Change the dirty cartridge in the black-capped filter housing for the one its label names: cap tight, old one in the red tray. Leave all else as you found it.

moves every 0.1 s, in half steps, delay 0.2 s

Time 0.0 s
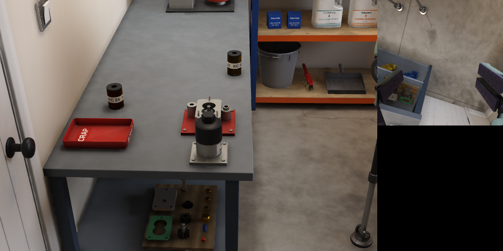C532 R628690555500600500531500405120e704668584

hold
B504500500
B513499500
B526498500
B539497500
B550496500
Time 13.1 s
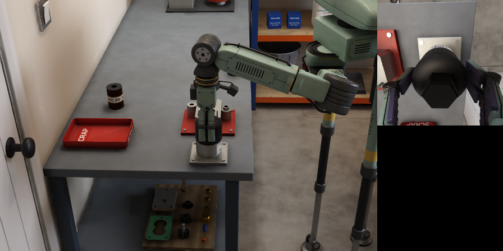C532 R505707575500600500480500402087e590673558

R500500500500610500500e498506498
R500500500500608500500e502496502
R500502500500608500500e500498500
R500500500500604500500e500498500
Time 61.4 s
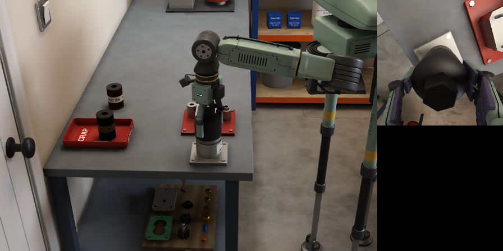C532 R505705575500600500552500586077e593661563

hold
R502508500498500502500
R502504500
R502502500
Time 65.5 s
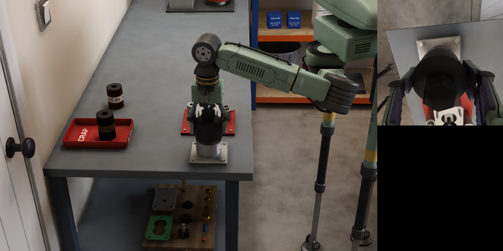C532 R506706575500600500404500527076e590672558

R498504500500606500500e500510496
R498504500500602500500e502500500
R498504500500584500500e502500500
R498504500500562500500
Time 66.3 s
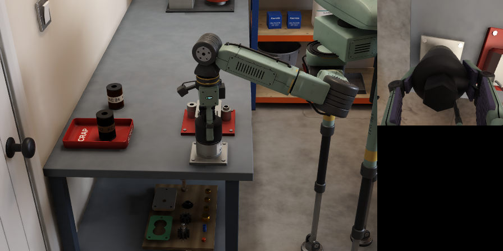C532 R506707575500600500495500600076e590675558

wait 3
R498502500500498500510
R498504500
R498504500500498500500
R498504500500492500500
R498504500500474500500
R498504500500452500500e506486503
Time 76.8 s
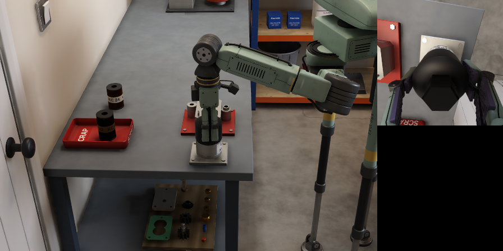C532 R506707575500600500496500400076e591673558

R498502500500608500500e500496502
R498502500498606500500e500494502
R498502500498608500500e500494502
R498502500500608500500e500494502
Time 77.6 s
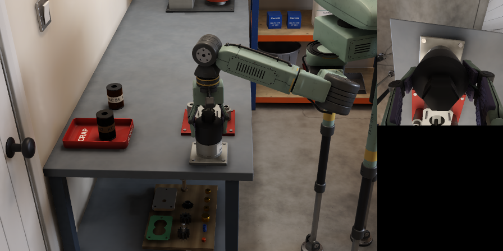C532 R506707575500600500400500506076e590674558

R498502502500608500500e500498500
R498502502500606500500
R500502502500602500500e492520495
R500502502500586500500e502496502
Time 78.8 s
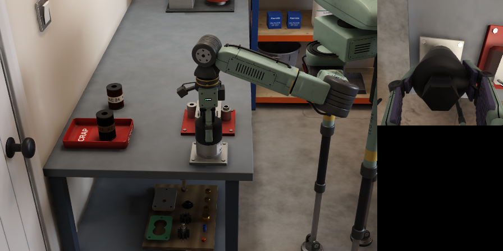C532 R505708575500600500498500600076e590674558

R500500500500492500500
R500500498500474500500
R500500500500452500500e506482505
R500500500500426500500
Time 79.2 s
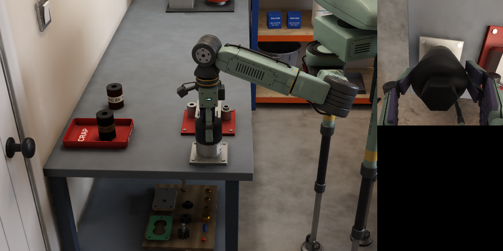C532 R505708575500600500496500600086e590674558

R500500500500406500500e511468511
R500500498500398500500
R500500500500398500500e513466513
R500500500500398500500e507480507
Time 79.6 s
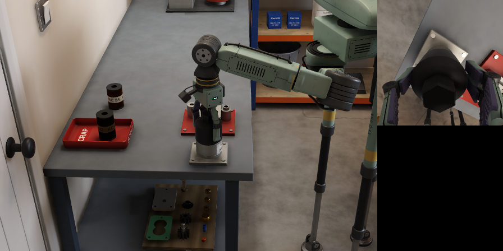C532 R505708575500600500447500585086e592669559

R500500500500396500500
R500500500500398502500e504492504
R500500500500396500500e502504498
R500500500500396500500
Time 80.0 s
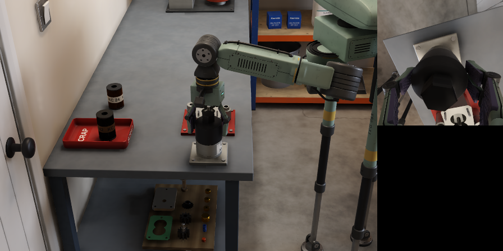C532 R505708575500600500403500524086e593665561

R500500500500396500500e500506498
R502500500500398500500
R500500500502398500500e500508496
R500500500500396500500
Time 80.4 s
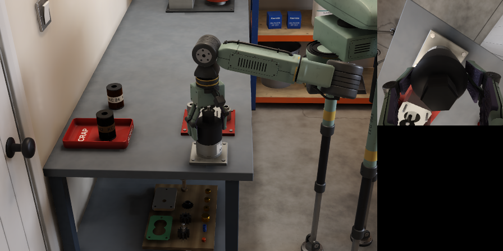C532 R505708575500600499414500448086e593665561

R500500500500396500500e500504498
R500500500500398500500
R498500500500396502500e500506498
R500500500500396502500
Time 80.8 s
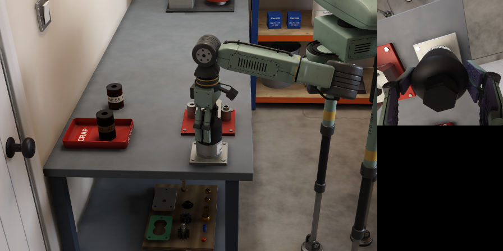C532 R506708575500600500474500403086e593665561

R500500500500398500500e500500500
R500500500500398500500
R500500500502398500500e498504498
R500500500502396500500e500506498
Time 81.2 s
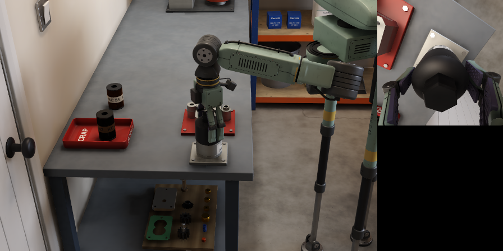C532 R506708575500600499550500413086e593665561

R500500500500400500500
R500500500500416500500e500500500
R500500500500438500477e497510494
R500502500500466500500
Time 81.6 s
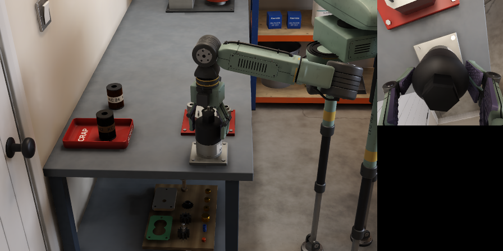C532 R505708575500600500596500472086e593664562

R500500502500488500500
hold
R500500500500504500500
R500500500500524500500
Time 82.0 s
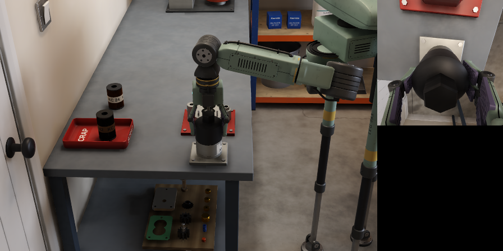C532 R506708575500600500600500501077e593665561

R500500500500548500500
R500500500500574500500
R500500500500594500500e491526491
R500500500500602500500
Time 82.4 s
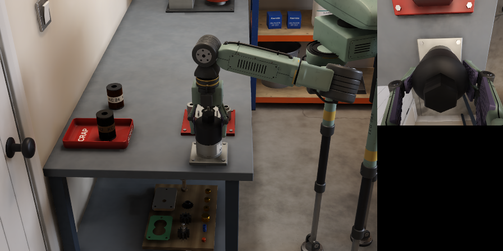C532 R506708575500600500599500483076e592667560

R500500500500606500500e489530491
R500500500500606500500e498506498
R500500500500606500500e500500500
R498500500500604500500e500498500
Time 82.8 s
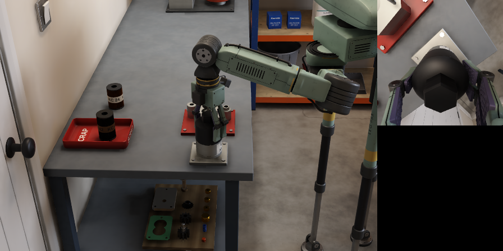C532 R506708575500600500562500421076e590674558

R498500500500606500500e500498500
R498500500500604500500e496508498
R498500500500606500500e500498502
R498500500500606500500e500500500
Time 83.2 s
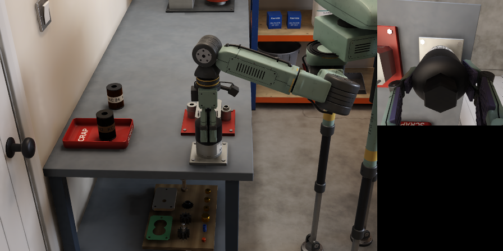C532 R506708575500600500487500401076e591673558

R498500500500604500500e500498500
R498500500500604500500e500494502
R498500500498606500500e496506498
R498500500498606500500e500500500
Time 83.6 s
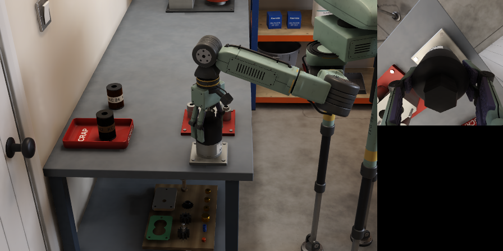C532 R506708575500600500421500439076e591674558

R498500500500606500500e500500500
R498500500500604500500e502494502
R498500502500604500500e502494502
R498500502500592500500
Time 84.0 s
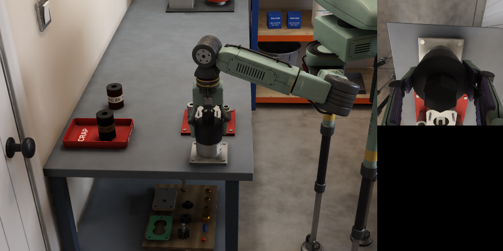C532 R506708575500600500401500513076e590674558

R498500502500578500500e500500500
R498500502500566500500e505484506
R498500502500552500500
R498500502500542500500
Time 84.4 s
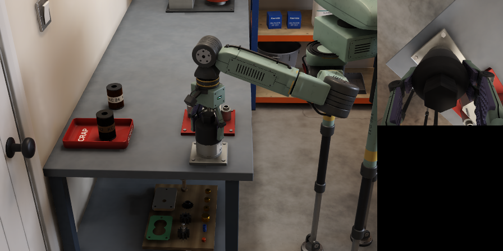C532 R506708575500600500427500568076e590674558

R498500502500536500500e498506498
R498500502500530500500
R498500502500526500500
R498500502500516500500
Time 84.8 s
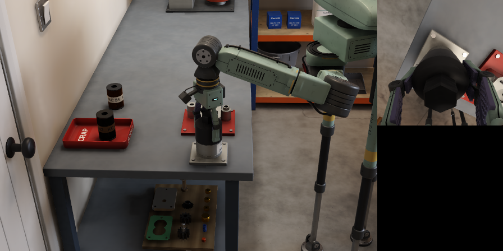C532 R506708575500600500459500591076e590674558

hold
hold
R500500502500506500514
hold
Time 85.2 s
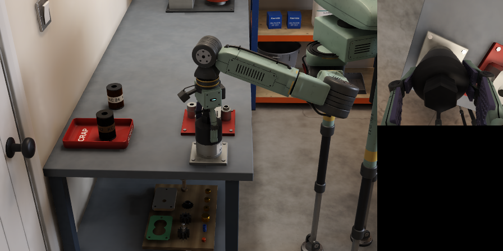C532 R506708575500600500468500595076e590675558

hold
hold
hold
hold
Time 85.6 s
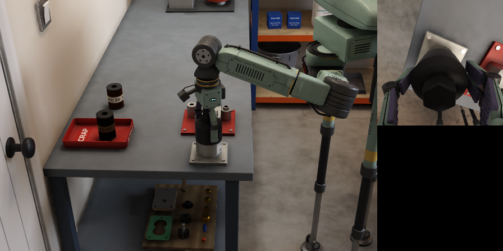C532 R506708575500600500470500595087e590675558

R500496500500500500518
R500478500498498502500
R498454500496496504500e503470510
R500426500495496508500e505460514
R502408502491494513515e512454517
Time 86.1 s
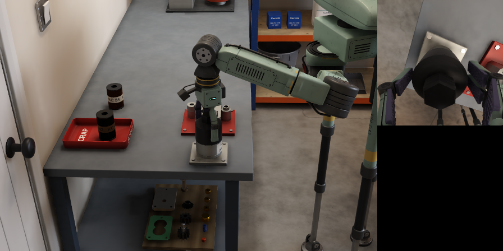C532 R506708575500600500470500595094e590674558

R515410509484488525500e541456514
R530422519477482538500e575464510
R540446527476478546500e597484506
R543470530476478548500e599502503
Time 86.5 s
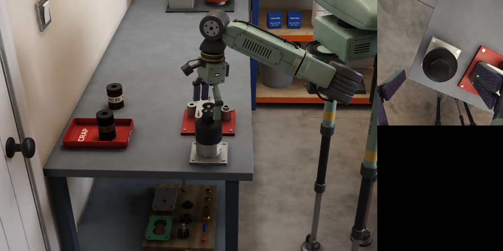C532 R506689576488599492464503593117e594665561

R540484527480480544500e589512502
R534488523485484539500e572516502
R526492518490490529500e551514504
R517496513494494519500
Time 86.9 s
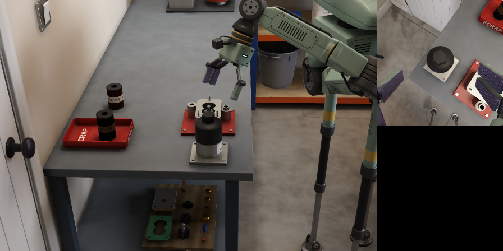C532 R514681581461588473450505586120e615664562

R509498507497496510500
hold
hold
hold
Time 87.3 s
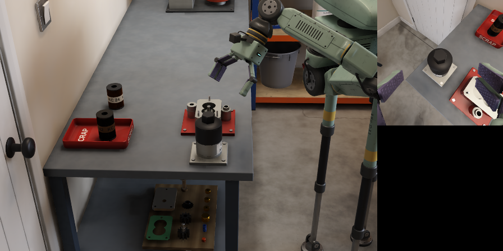C532 R520679585447576463443500582120e623666562

hold
hold
hold
hold
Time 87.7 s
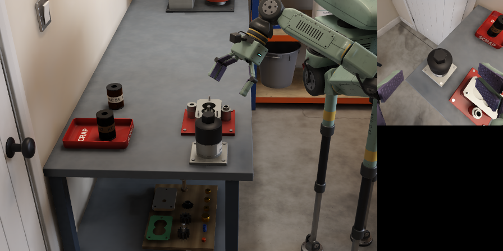C532 R520679585447576463443500582120e623666562

hold
hold
hold
hold
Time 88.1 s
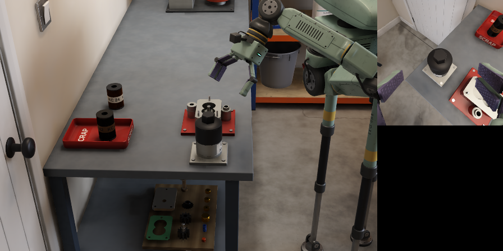C532 R520679585447576463443500582120e623666562

hold
hold
hold
hold
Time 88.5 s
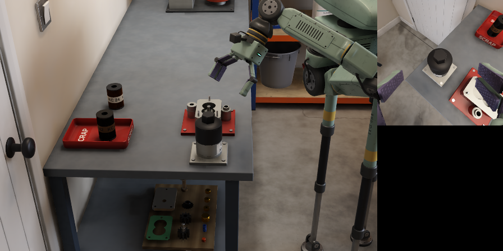C532 R520679585447576463443500582120e623666562

done
